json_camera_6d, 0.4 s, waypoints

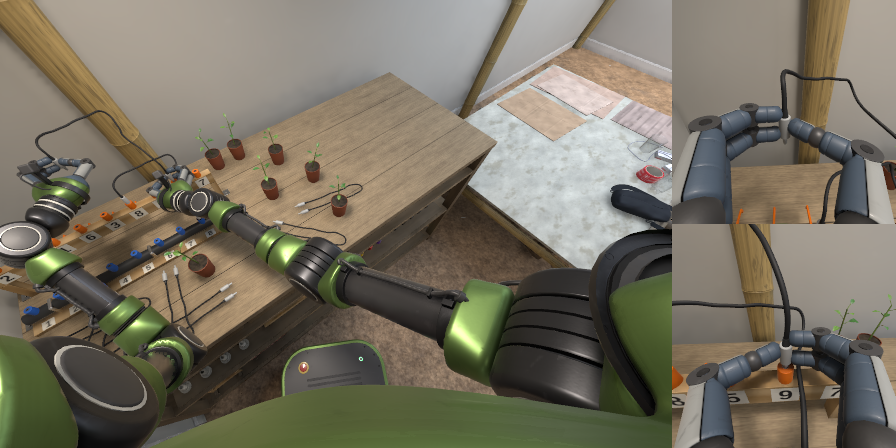R -496 -148 756, -55 -62 56, 82 -54 20, 6, tips 0 -11 128, 12 12 130, -12 12 130. L -656 -148 601, -57 -71 42, 82 -43 38, 5, tips 0 12 128, 12 -10 131, -12 -10 130. Base. Camera 1608, 0 -51 -86
{"right": {"position": [-0.496, -0.148, 0.756], "rotation": [-0.176, -0.569, -0.803, 0.818, -0.538, 0.202], "gripper": 0.006, "thumb": [0.000, -0.011, 0.128], "index": [0.012, 0.012, 0.130], "middle": [-0.012, 0.012, 0.130]}, "left": {"position": [-0.656, -0.148, 0.601], "rotation": [0.090, -0.559, -0.824, 0.815, -0.434, 0.383], "gripper": 0.005, "thumb": [0.000, 0.012, 0.128], "index": [0.012, -0.010, 0.131], "middle": [-0.012, -0.010, 0.130]}, "base": [0.000, 0.000, 0.000]}

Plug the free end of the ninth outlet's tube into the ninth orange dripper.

{"right": {"position": [-0.498, -0.136, 0.772], "rotation": [-0.193, -0.579, -0.792, 0.812, -0.547, 0.202], "gripper": 0.000, "thumb": [0.000, 0.007, 0.116], "index": [0.012, -0.001, 0.123], "middle": [-0.012, -0.003, 0.122]}, "left": {"position": [-0.656, -0.148, 0.601], "rotation": [0.089, -0.559, -0.824, 0.815, -0.435, 0.383], "gripper": 0.000, "thumb": [0.000, 0.007, 0.125], "index": [0.012, -0.005, 0.128], "middle": [-0.012, -0.005, 0.128]}, "base": [0.000, 0.000, 0.000]}
